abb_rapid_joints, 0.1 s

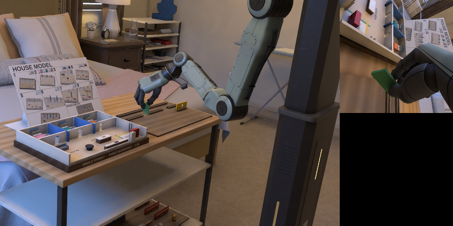R joints 18 9 105 32 -82 -81, 624 -61 117, 38 -20 -90, 50 86 2, 1, tips 20 47 149, 31 67 150, 9 67 150, -13 51 67. Torso joints 725. Base. Camera -541 1330 658, 57 -77 -30, -78 -61 10
MoveAbsJ [17.6,9.4,105.0,32.0,-82.2,-80.9], vmax, fine, tool0;
g_MoveTo 0.7;
Set_thumb [19.6,46.8,148.9];
Set_index [31.1,66.6,149.8];
Set_middle [9.0,66.7,150.2];
Set_ring [-13.4,50.8,67.3];
Set_torso [725.3];
Set_base [0.0,0.0,0.0];

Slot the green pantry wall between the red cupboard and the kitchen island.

MoveAbsJ [13.8,7.9,107.2,34.7,-85.1,-83.9], vmax, fine, tool0;
g_MoveTo 0.3;
Set_thumb [21.3,63.5,142.5];
Set_index [29.5,59.1,147.1];
Set_middle [8.0,58.2,146.3];
Set_ring [-13.4,50.8,67.2];
Set_base [0.2,0.0,0.0];
